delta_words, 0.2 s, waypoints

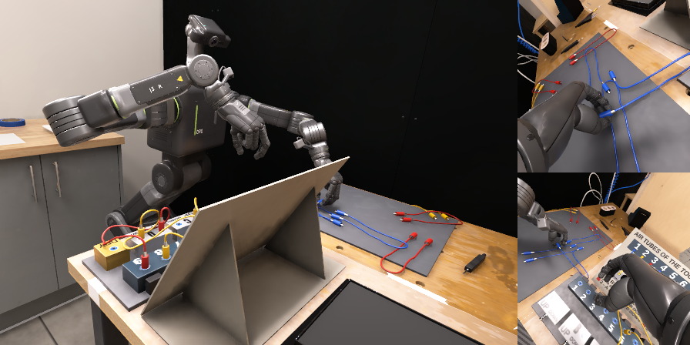R -7 203 780, 8 97 24, 95 0 -32, 33, tips 15 23 124, 24 71 126, 6 71 125, -10 40 66, -22 39 59. L 241 394 946, -13 99 -1, -71 -9 70, 9, tips 14 -34 124, 24 -57 126, 6 -59 125, -10 -40 59, -21 -40 53. Base. Camera 1292, 3 32 95, 100 -8 0

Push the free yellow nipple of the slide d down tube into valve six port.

R right 0 open 2t500499500i500500500m500500500r500500500l500500500 L right 4 up 49 away 9 tipaway 1 cw 2 tipright 2 close 9t501489497i498506498m500505498r500499499l500500499 B500500500
